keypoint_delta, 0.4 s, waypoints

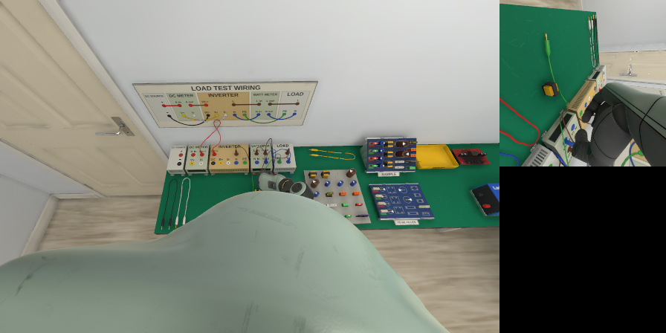R 99 858 412, 13 67 73, -99 16 3, 6, tips 22 38 129, 24 74 131, 8 52 89, -14 48 79. Base. Head 15 61. Camera 1002, 0 88 48, 100 0 0

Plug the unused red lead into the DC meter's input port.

R517506486496557427506558419t500500500i500500499m500500499r500500500 B500500500 E501500
